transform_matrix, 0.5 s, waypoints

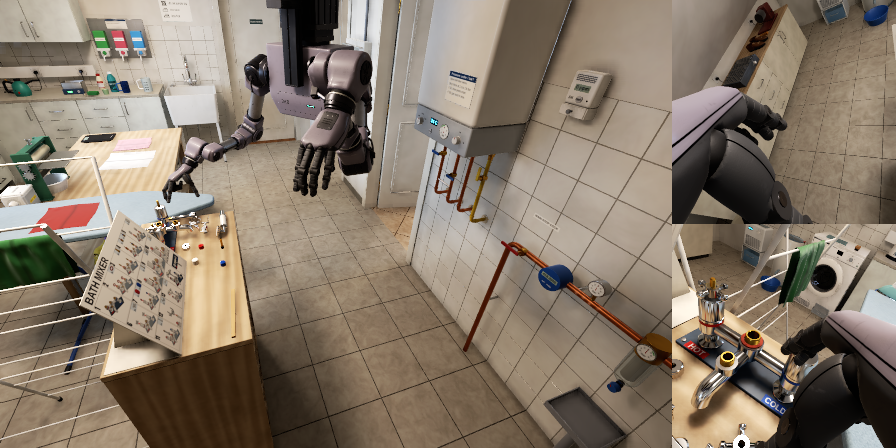R 420 -381 144, 19 25 -95, 89 -46 5, 96, tips 15 -12 123, 26 105 125, 5 104 126, -11 40 66, -27 37 59. L 593 425 530, 0 0 -100, -100 0 0, 96, tips 15 12 123, 26 -105 124, 5 -106 125, -16 -106 122, -40 -102 103. Base. Camera 1106 770 831, -72 -41 -57, -51 86 3
right matrix: 0.425 0.886 0.186 0.420 0.852 -0.461 0.248 -0.381 0.306 0.053 -0.951 0.144; gripper: 0.096; thumb: 0.015 -0.012 0.123; index: 0.026 0.105 0.125; middle: 0.005 0.104 0.126; ring: -0.011 0.040 0.066; little: -0.027 0.037 0.059
left matrix: 0.000 -1.000 0.000 0.593 -1.000 0.000 0.000 0.425 0.000 0.000 -1.000 0.530; gripper: 0.096; thumb: 0.015 0.012 0.123; index: 0.026 -0.105 0.124; middle: 0.005 -0.106 0.125; ring: -0.016 -0.106 0.122; little: -0.040 -0.102 0.103
base: 0.000 0.000 0.000

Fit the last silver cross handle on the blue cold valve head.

right matrix: 0.299 0.949 0.100 0.419 0.936 -0.312 0.162 -0.374 0.185 0.046 -0.982 0.110; gripper: 0.083; thumb: 0.015 0.002 0.125; index: 0.025 0.096 0.126; middle: 0.005 0.098 0.125; little: -0.027 0.037 0.060
left matrix: 0.000 -1.000 0.000 0.592 -1.000 0.000 0.000 0.424 0.000 0.000 -1.000 0.530
